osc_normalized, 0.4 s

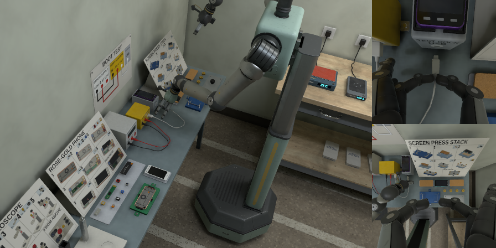R 502 -225 453, 37 1 -93, 5 -100 0, 17, tips 0 -18 129, 23 103 129, 0 16 131, -23 102 129. L 575 11 37, 34 1 -94, -2 -100 -2, 1, tips 0 12 129, 23 -83 143, 0 -7 131, -23 -84 142. Base. Camera -1 1589 1473, 19 -71 -68, -94 -34 9

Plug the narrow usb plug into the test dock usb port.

[0.000, 0.000, 0.000, 0.000, 0.000, 0.000, 0.74, 0.000, 0.000, 0.000, 0.000, 0.000, 0.000, 0.000, 0.000, 0.000, 0.000, 0.000, 0.000, 0.004, 0.003, -0.008, -0.012, 0.010, -0.007, 1.00, 0.000, 0.000, 0.000, 0.000, 0.000, 0.000, 0.000, 0.000, 0.000, 0.000, 0.000, 0.000, 0.000, 0.000, 0.000]
